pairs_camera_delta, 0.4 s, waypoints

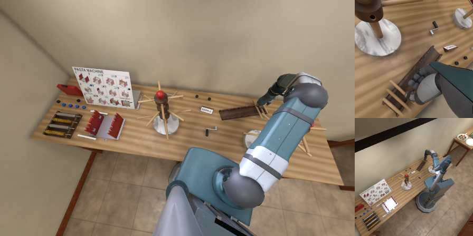R 623 -91 867, 59 25 77, -79 38 48, 16, tips 16 31 124, 23 62 125, 6 62 125. Base. Camera 1737, 0 -43 -90

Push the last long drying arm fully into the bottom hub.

position x=+25 y=+11 z=+71 rotation rx=+0.5 ry=+0.4 rz=+0.9 grip=-1 thumb thumb_x=+0 thumb_y=+0 thumb_z=+0 index index_x=+0 index_y=+0 index_z=+0 middle middle_x=+1 middle_y=-1 middle_z=+0 | base forward=+0 left=+0 turn_left=+0.0
